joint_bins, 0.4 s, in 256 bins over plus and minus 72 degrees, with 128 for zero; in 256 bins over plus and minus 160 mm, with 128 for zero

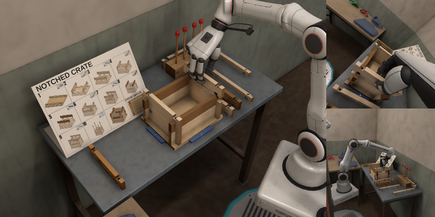R joints 28 13 95 8 98 -138, 543 -107 979, 0 2 -100, 32 95 1, 10, tips 21 51 176, 33 83 178, 9 83 178, -14 61 79, -31 60 72. Torso joints 401. Base. Camera 133 920 1925, 35 -60 -72, -87 -50 0

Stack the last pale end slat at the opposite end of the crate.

128 129 129 129 126 128 0 128 128 128 128 128 128 128 128 128 128 128 128 128 128 128 128 128 128 128
